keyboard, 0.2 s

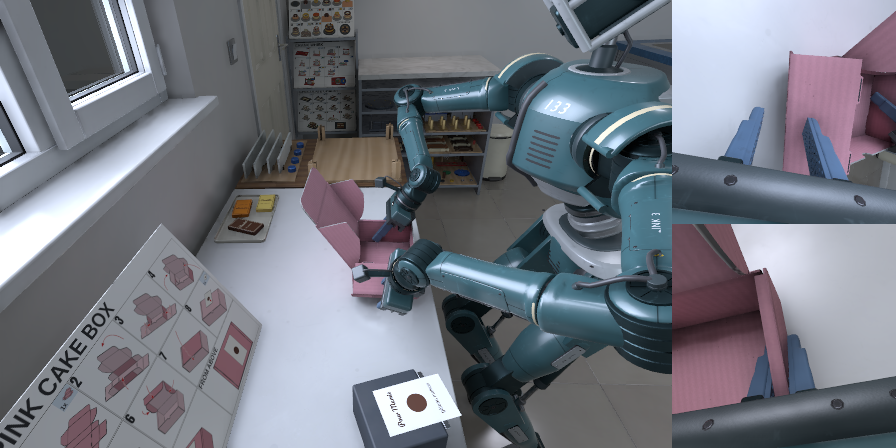R 90 619 895, -55 83 5, 10 0 100, 9. L 79 568 608, -21 81 54, 25 -49 83, 41. Base. Camera 641, -2 54 84, 100 4 0

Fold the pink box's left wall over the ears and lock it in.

R> x1 L> d4 r2 w28 i5 e2
